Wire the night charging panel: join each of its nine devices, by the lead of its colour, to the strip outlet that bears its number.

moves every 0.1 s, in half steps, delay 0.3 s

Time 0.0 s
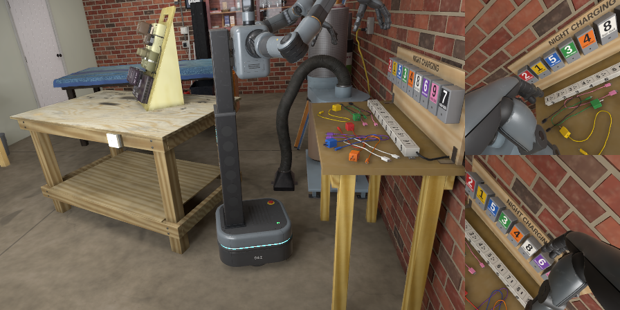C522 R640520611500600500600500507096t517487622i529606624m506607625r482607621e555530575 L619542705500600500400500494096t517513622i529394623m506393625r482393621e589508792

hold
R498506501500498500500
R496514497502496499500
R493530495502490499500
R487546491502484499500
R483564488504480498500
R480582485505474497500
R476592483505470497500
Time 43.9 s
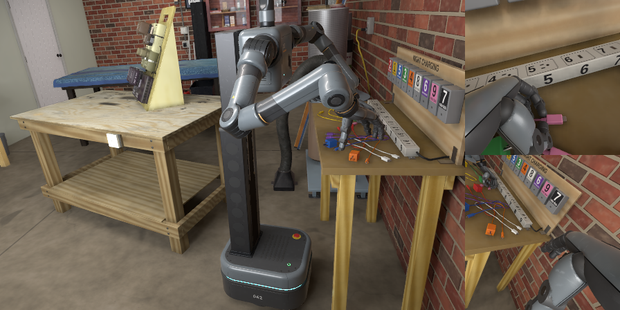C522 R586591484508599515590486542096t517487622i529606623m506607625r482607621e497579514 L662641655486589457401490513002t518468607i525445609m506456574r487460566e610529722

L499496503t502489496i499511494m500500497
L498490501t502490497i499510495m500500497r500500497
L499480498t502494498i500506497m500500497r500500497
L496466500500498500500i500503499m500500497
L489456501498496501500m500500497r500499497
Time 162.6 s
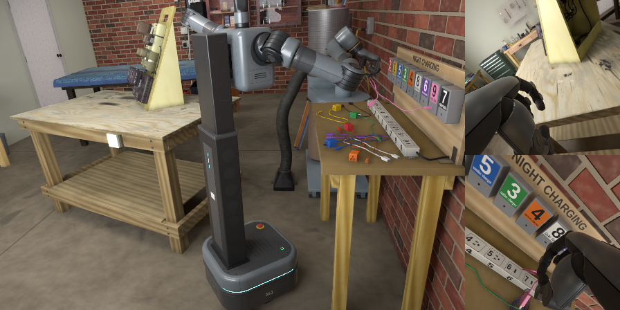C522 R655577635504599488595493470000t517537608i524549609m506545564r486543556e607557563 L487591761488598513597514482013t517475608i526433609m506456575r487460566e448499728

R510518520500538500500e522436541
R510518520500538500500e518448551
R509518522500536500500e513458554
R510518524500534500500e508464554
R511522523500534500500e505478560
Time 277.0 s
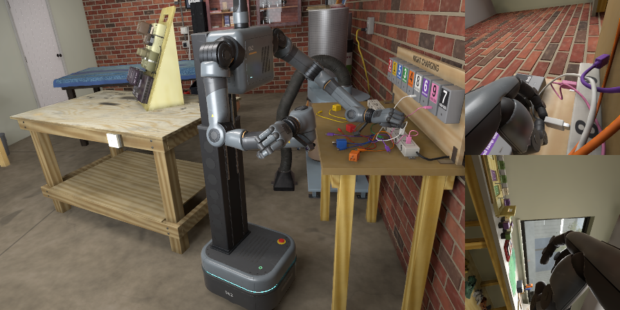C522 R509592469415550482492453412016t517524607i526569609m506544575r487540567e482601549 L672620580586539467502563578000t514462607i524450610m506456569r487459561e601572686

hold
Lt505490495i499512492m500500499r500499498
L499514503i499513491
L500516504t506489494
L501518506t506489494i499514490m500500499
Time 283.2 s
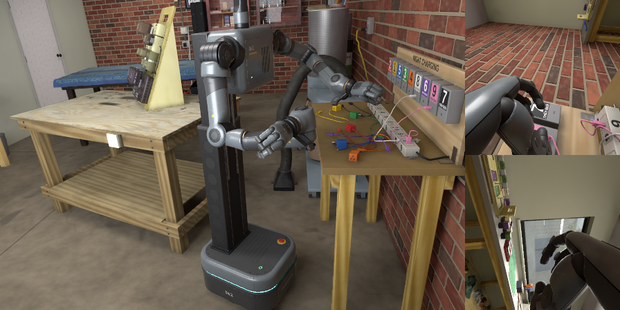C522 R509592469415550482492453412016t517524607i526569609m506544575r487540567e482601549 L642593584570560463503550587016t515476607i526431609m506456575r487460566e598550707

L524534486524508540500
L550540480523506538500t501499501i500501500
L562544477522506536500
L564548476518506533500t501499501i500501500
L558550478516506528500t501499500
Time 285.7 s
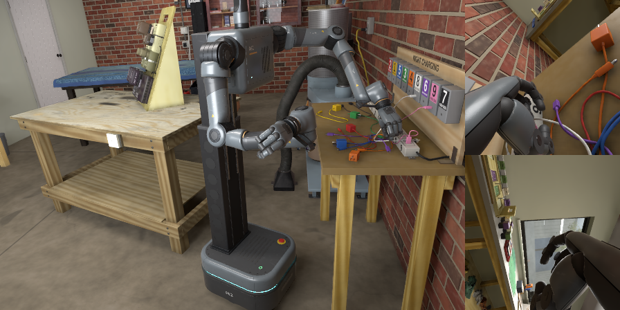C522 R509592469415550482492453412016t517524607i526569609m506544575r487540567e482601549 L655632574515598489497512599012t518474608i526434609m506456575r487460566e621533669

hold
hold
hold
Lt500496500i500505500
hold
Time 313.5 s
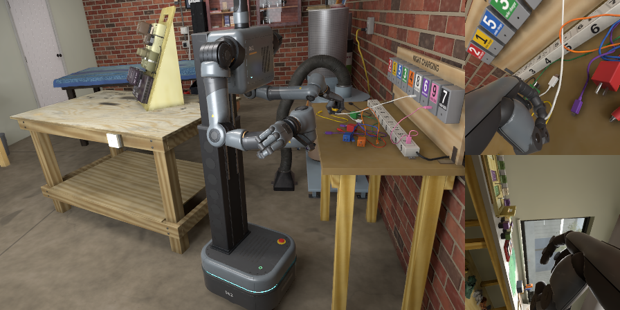C522 R509592469415550482492453412016t517524607i526569609m506544575r487540567e482601549 L626626664506598517405510471000t517461607i524452608m506455564r486457556e521591693

L490506485500488500500e508508489
L491506486501492502500
L493504490501494502500
L495502494500496500500
hold
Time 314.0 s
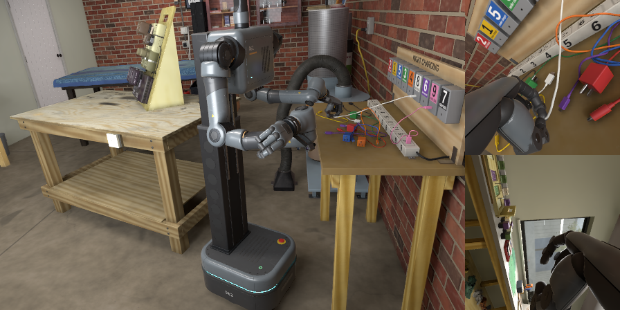C522 R509592469415550482492453412016t517524607i526569609m506544575r487540567e482601549 L621629658503598518410510458000t517461607i524452608m506455564r486457556e524594689

hold
hold
L499500498e506498508
L500500496e512498512
L502500490500498500500e512502503
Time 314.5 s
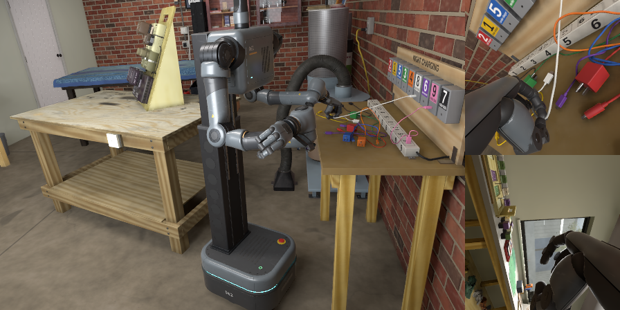C522 R509592469415550482492453412016t517524607i526569609m506544575r487540567e482601549 L620629656502598518411510456000t517461607i524452608m506455564r486457556e524595688

L502500486e512506492
L501498479500498500500e516508492
L501498475500496500500e522508494
L502500472500496500500e523510487
L503500470500496500500e519512480
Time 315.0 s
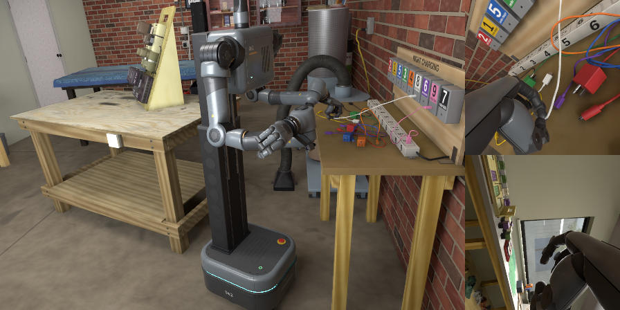C522 R509592469415550482492453412016t517524607i526569609m506544575r487540567e482601549 L621629655502598518411510455000t517461607i524452608m506455564r486457556e526595689

L502500468500496500500
L500500469500496500500
L499498471500496500500e518510482
L499500476500496500500e522508491
L501500479500496500500e523504498
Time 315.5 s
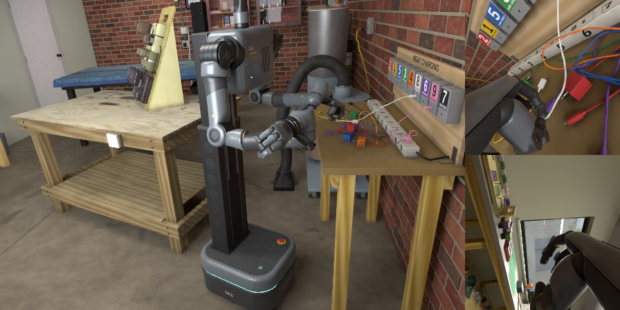C522 R509592469415550482492453412016t517524607i526569609m506544575r487540567e482601549 L621629646502598518413510451000t517461607i524452608m506455564r486457556e532599683

L502500486e521502501
L500500491498498501500e513502500
L499500494
hold
hold
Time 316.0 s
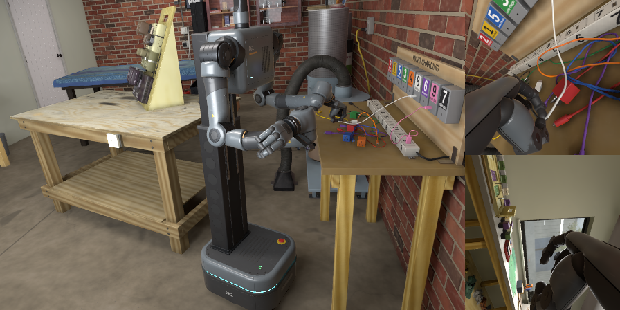C522 R509592469415550482492453412016t517524607i526569609m506544575r487540567e482601549 L621629640501598518415510449000t517461607i524452608m506455564r486457556e537600682

hold
L502500499
L500500496
L500500491
L501502488
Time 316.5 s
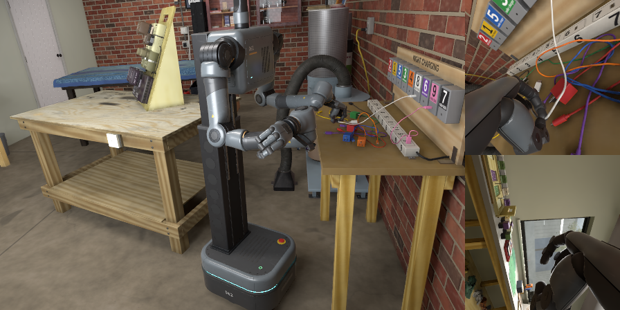C522 R509592469415550482492453412016t517524607i526569609m506544575r487540567e482601549 L621629640501598517415510448000t517461607i524452608m506455564r486457556e538600682

L502504486
L502504481
L501506479
L500506482
L499508485
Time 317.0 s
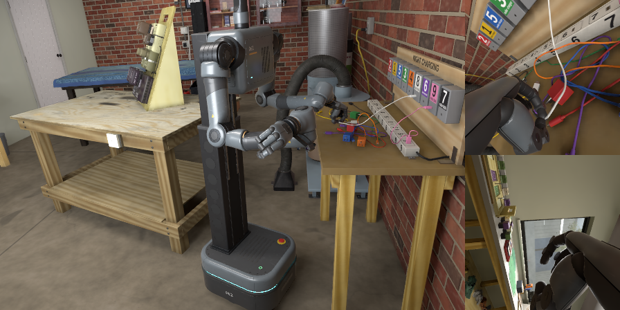C522 R509592469415550482492453412016t517524607i526569609m506544575r487540567e482601549 L622630637501598517415510448000t517461607i524452608m506455564r486457556e539601679

L499508489
L499508494
L498508496
L497506499
hold
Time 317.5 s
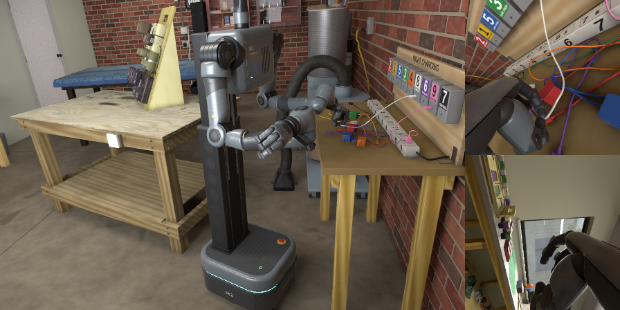C522 R509592469415550482492453412016t517524607i526569609m506544575r487540567e482601549 L622631633501598517415510448000t517461607i524452608m506455564r486457556e540602677

hold
L500500500
hold
hold
Lt502493497i500506496m500500501r500501501
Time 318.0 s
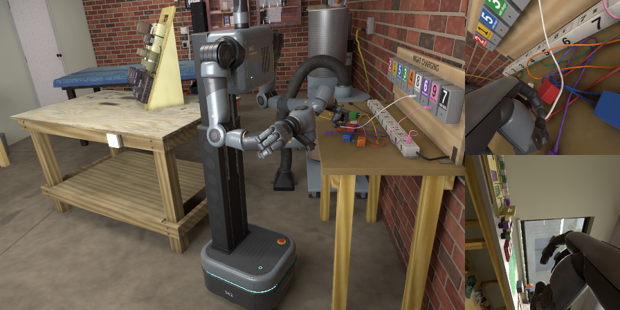C522 R509592469415550482492453412016t517524607i526569609m506544575r487540567e482601549 L621633632501598517415510448000t517461607i524452608m506455564r486457556e540602677

Lt501502500i500496499m500501505r500502504
Lt501510501i502485501m500502508r500501507
Lt501514501i502481501m500500506r500502509
Lt501514501i502483501m500499506
Lt500507500i501492500m500499504r500501504
Li500498500
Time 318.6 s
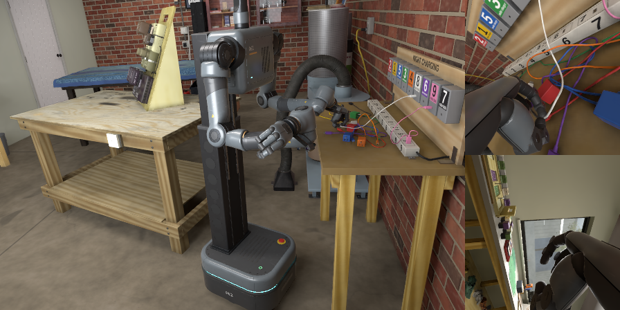C522 R509592469415550482492453412016t517524607i526569609m506544575r487540567e482601549 L621633632501598517415510448000t517463607i524447608m506456568r487458560e540602677

hold
hold
hold
hold
hold
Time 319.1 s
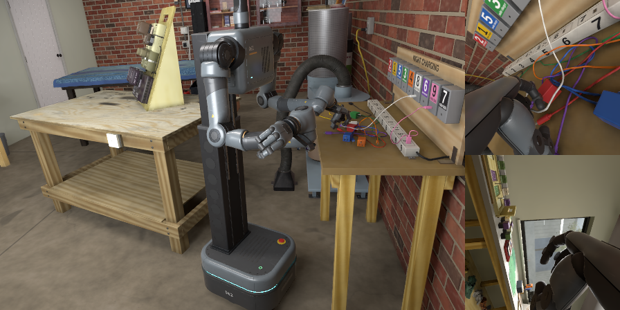C522 R509592469415550482492453412016t517524607i526569609m506544575r487540567e482601549 L621633632501598517415510448014t518475607i526432609m506456574r487460567e540602677

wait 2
L498496501
L498490501
L496480500
L494468501
L494460501
L492456502
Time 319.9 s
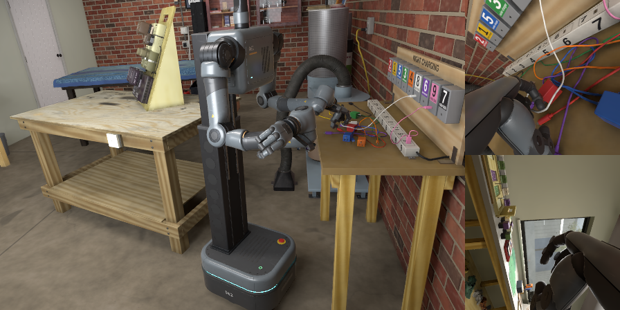C522 R509592469415550482492453412016t517524607i526569609m506544575r487540567e482601549 L621632633501598517415510448014t518475607i526432609m506456574r487460567e540602677

L492454502
L492456502
L495464503e513500498
L496476502
L498486501
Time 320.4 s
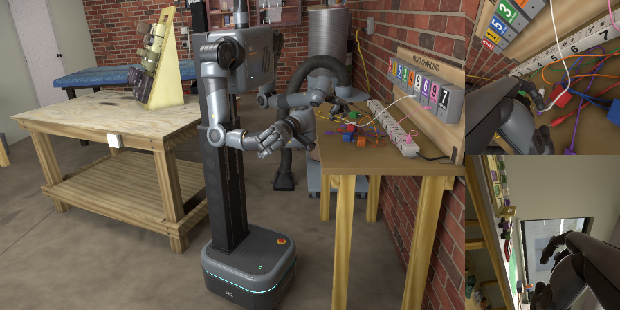C522 R509592469415550482492453412016t517524607i526569609m506544575r487540567e482601549 L619621633501599517415510448014t518475607i526432609m506456574r487460567e540602676

hold
hold
hold
hold
Lt500495500i500505500
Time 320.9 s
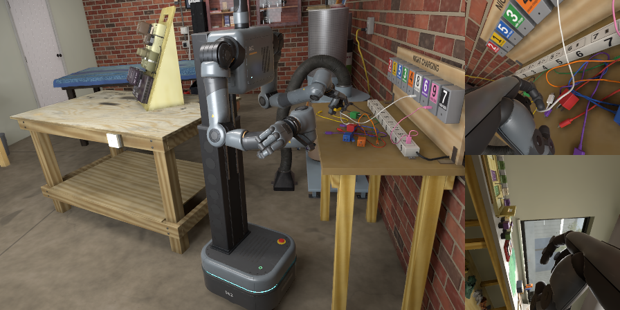C522 R509592469415550482492453412016t517524607i526569609m506544575r487540567e482601549 L618615633501598517415510448014t518475607i526432609m506456574r487460567e542602676

hold
Li500505500
Li500505500
Li500505500
Lt500499500i500505500
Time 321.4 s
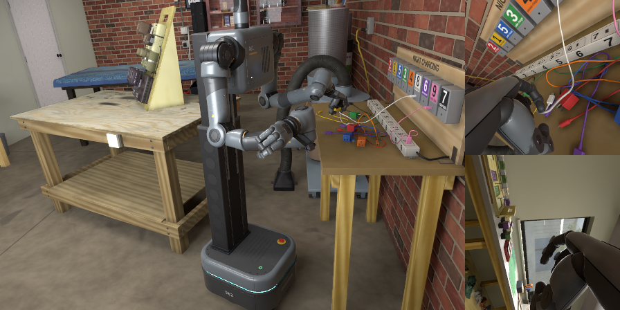C522 R509592469415550482492453412016t517524607i526569609m506544575r487540567e482601549 L618615633501598517415510448008t518471607i525436609m506456574r487460567e542602676

Lt500498500i500505500
Lt500497500i500505500
Lt500496500i500505500
Lt500496500i500505500
Lt500496500i500505499
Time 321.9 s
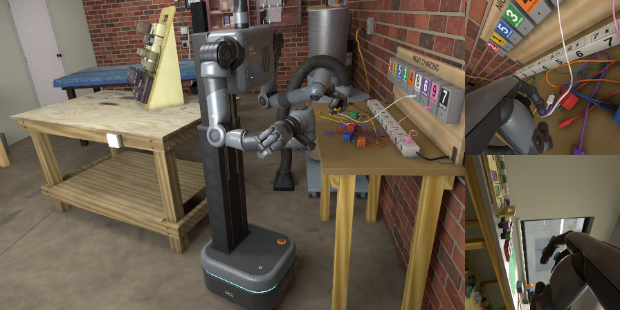C522 R509592469415550482492453412016t517524607i526569609m506544575r487540567e482601549 L618615633501598517415510448003t518469607i525443609m506456574r487460567e542602676

Lt500496500i500505499
Lt500496500i500505498
Lt500496500
Lt500495500i500503499
Lt500499499i500502499
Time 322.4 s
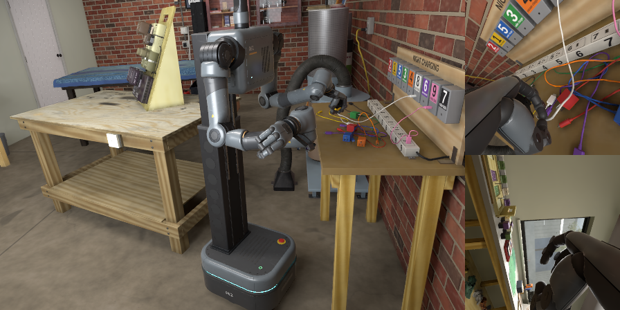C522 R509592469415550482492453412016t517524607i526569609m506544575r487540567e482601549 L618615633501598517415510448000t518463608i524450609m506456574r487460567e542602676

Lt500495497i499505496m500500499r500500499
Lt501491495i500509494m500500497r500500497
Lt501489494i499510493
Lm500500497r500500497
Lm500500497r500500497
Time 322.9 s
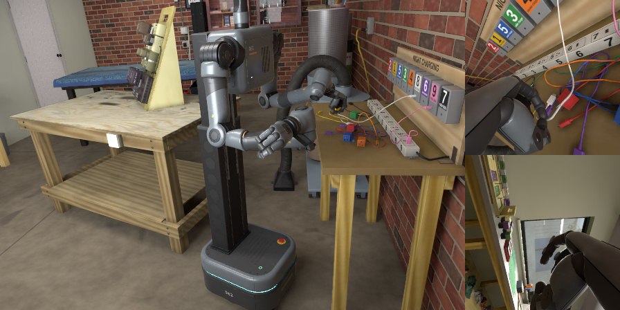C522 R509592469415550482492453412016t517524607i526569609m506544575r487540567e482601549 L618615633501598517415510448000t518463608i524450609m506456574r487460566e542602676

L503496501500498500500m500500497
L506492504m500500497r500500497
L510488506500496500500m500500497r500500497
L513484509500494500500m500500497
L517478512500494500500m500500497r500499497
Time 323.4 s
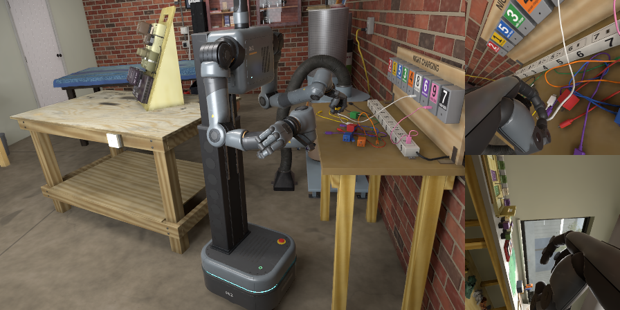C522 R509592469415550482492453412016t517524607i526569609m506544575r487540567e482601549 L619615633501598517415510448000t518462608i524450609m506456569r487460561e542602675

L522472514502494499500m500500497
L526470516502492499500
L528470517500488500500r500499499e519504466
L529472519500484500500m500499499e510506446
L529474519500482500500r500499499e509504436
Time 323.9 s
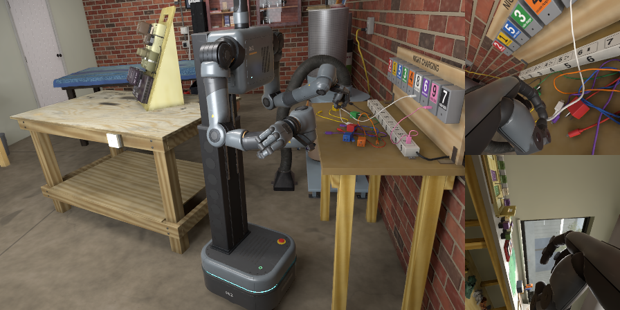C522 R509592469415550482492453412016t517524607i526569609m506544575r487540567e482601549 L623609636500598518418510443000t518462608i524450609m506456564r487459557e546603673

L533476522502478499500e515502430
L535478523502472499500e522498427
L539482526500468500500e531492425
L541484525500466500500e537486429
L541486525502464499500e541482433
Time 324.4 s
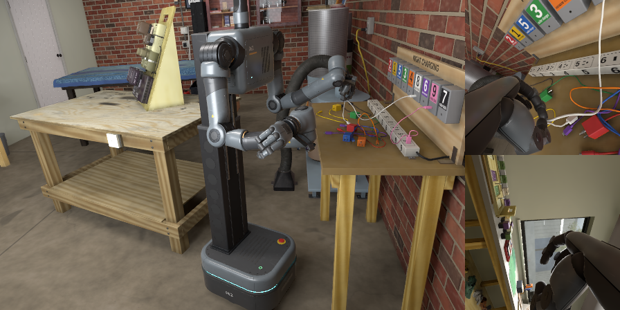C522 R509592469415550482492453412016t517524607i526569609m506544575r487540567e482601549 L633601643496598517432510428000t518462608i524450609m506455563r486457556e552604655

L540488523502462499500e543478437
L538492519502462499500e545474442
L538496515502464499500e546472449
L540498514502464499500e548468452
L539500512502464499500e549464454
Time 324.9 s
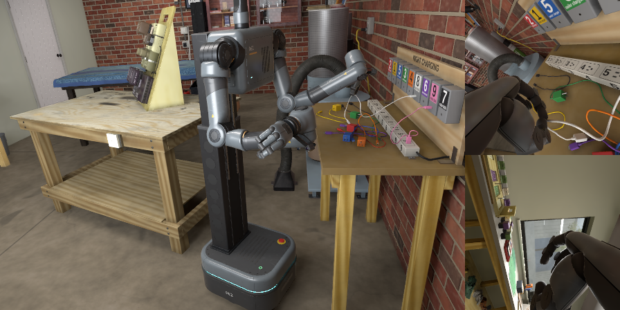C522 R509592469415550481492453412016t517524607i526569609m506544575r487540567e482601549 L642598649490598515457509410000t518462608i524450609m506455563r486457556e561600640

L537500511502464499500e549462459
L537502511501464497500e549460463
L534500510499466498500e548458470
L529500508500472500500e542462477
L523500507502478499500e534468483
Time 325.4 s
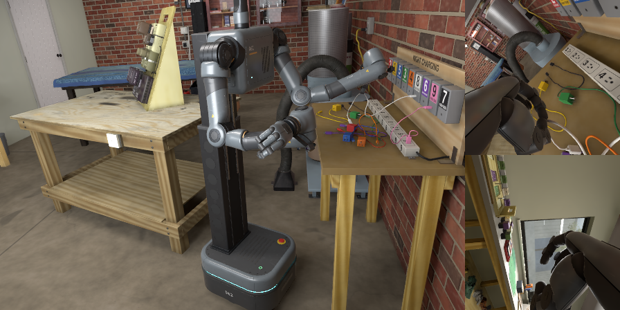C522 R509592469415550482492453412016t517524607i526569609m506544575r487540567e482601549 L654598652485598511494510401000t518462608i524450609m506455563r486457556e577588625

L518502505500484500500e525476488
L511500504499490498500e516482492
L506498504501494497500e509490496
hold
L500500500500500500500
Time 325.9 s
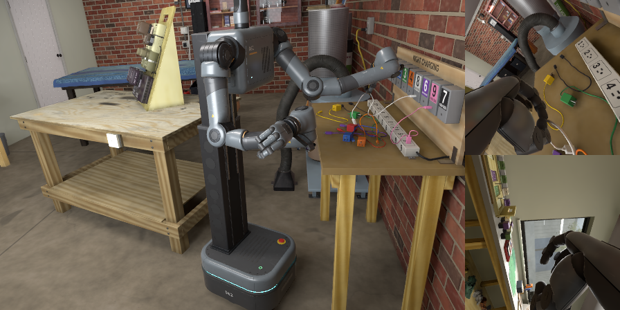C522 R509592469415550482492453412016t517524607i526569609m506544575r487540567e482601549 L659599654483598508513510401000t518462608i524450609m506455563r486457556e585581621

hold
hold
hold
hold
hold
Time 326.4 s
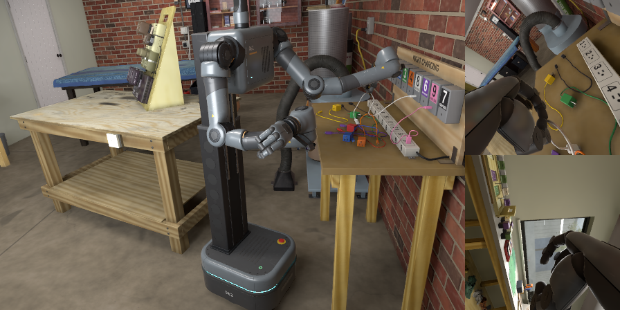C522 R509592469415550482492453412016t517524607i526569609m506544575r487540567e482601549 L660599654483598508514510402000t518462608i524450609m506455563r486457556e586580620

hold
hold
hold
hold
hold
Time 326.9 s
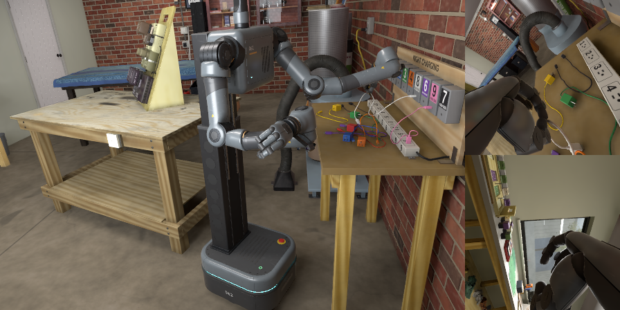C522 R509592469415550482492453412016t517524607i526569609m506544575r487540567e482601549 L660599654483598508514510402000t518462608i524450609m506455563r486457556e586580620

hold
hold
L501496502500498500500
L502494504
L501490506500496500500
L500486509e508490494
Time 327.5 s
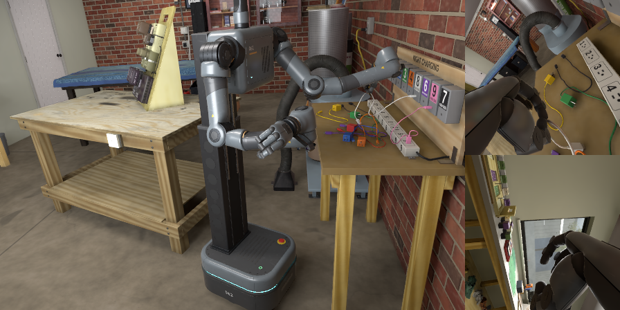C522 R509592469415550482492453412016t517524607i526569609m506544575r487540567e482601549 L660599654483598508514510402000t518462608i524450609m506455563r486457556e586580620

L502484513500494500500e511484490
L503482516500492500500e515484495
L506482522500492500500e518486500
L507484523500492500500e519486502
L506490526500492500500
